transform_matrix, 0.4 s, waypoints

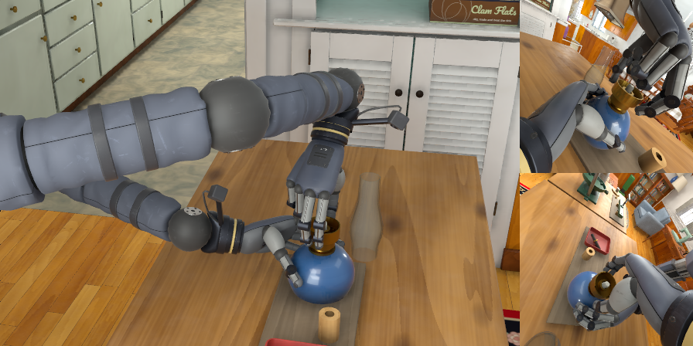R 566 -334 124, 0 0 -100, -90 -43 0, 63, tips 15 8 124, 24 86 125, 6 86 125, -10 40 66, -21 40 59. L 567 -330 59, 23 -91 -34, -97 -20 -13, 96, tips 16 17 122, 22 -95 126, 5 -101 125, -11 -100 121, -27 -93 108. Base. Camera -109 -1003 719, 56 69 -46, 77 -63 0
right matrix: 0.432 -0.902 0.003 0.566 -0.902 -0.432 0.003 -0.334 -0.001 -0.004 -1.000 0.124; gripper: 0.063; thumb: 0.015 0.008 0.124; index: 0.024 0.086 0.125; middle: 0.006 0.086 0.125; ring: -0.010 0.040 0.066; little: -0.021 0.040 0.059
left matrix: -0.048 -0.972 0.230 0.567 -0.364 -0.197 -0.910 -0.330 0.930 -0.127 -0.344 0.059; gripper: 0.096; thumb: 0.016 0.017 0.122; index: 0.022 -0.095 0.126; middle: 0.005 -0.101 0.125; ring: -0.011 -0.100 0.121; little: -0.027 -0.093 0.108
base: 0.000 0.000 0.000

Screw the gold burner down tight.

right matrix: 0.972 -0.234 0.002 0.566 -0.234 -0.972 -0.003 -0.336 0.003 0.003 -1.000 0.124; thumb: 0.015 0.008 0.125; ring: -0.010 0.040 0.065
left matrix: -0.049 -0.971 0.233 0.568 -0.364 -0.200 -0.910 -0.329 0.930 -0.130 -0.344 0.057; gripper: 0.085; thumb: 0.012 -0.020 0.128; index: 0.020 -0.069 0.125; middle: 0.006 -0.087 0.125; ring: -0.012 -0.093 0.122; little: -0.025 -0.092 0.108
